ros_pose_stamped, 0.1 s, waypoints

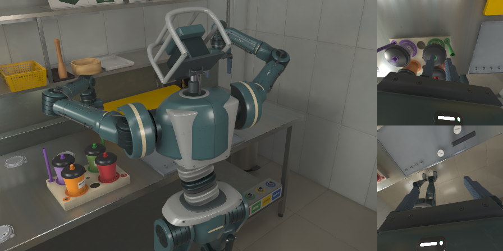R 401 -338 434, 0 0 -100, 0 -100 0, 110. L 546 247 242, 1 -1 -100, -8 -100 1, 26. Base. Camera -909 519 902, 80 -42 -43, -48 -88 -2
right_pose: {position: {x: 0.4009, y: -0.3378, z: 0.4345}, orientation: {x: -1.000, y: 0.000, z: 0.000, w: 0.000}}
right_gripper: {position: 0.1100}
left_pose: {position: {x: 0.5461, y: 0.2473, z: 0.2425}, orientation: {x: 0.999, y: -0.041, z: 0.003, w: 0.003}}
left_gripper: {position: 0.0263}
base: {forward: 0.0000, left: 0.0000, turn_left: 0.000}

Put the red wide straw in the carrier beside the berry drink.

right_pose: {position: {x: 0.4010, y: -0.3375, z: 0.4344}, orientation: {x: -1.000, y: 0.000, z: 0.000, w: 0.000}}
left_pose: {position: {x: 0.5462, y: 0.2474, z: 0.2433}, orientation: {x: 0.999, y: -0.041, z: 0.003, w: 0.003}}
base: {forward: 0.0000, left: -0.0001, turn_left: 0.000}
